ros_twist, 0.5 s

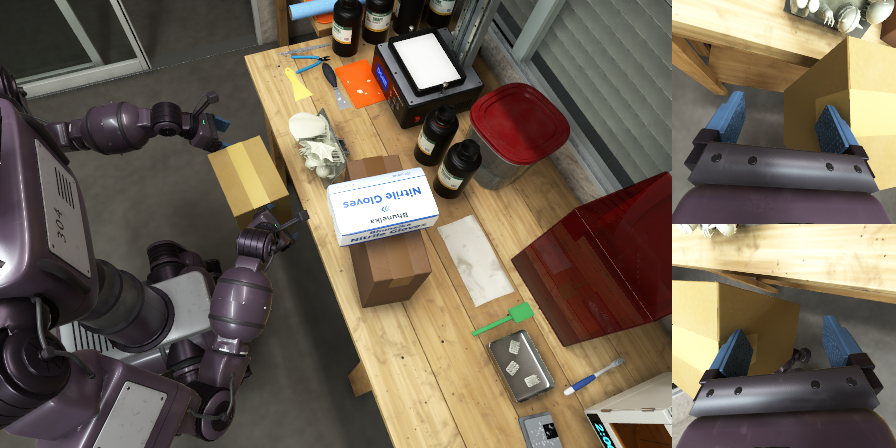R 488 34 860, 43 50 -75, 37 -85 -36, 87. L 429 332 869, 74 -11 -66, -3 -99 14, 88. Camera 415 -428 1898, 18 36 -91, 93 -36 5

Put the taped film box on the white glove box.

right_twist: {linear: {x: -0.002, y: 0.001, z: 0.082}, angular: {x: 0.00, y: 0.02, z: 0.00}}
right_gripper: {position: 0.094}
left_twist: {linear: {x: -0.004, y: -0.001, z: 0.081}, angular: {x: 0.00, y: 0.01, z: -0.01}}
left_gripper: {position: 0.094}
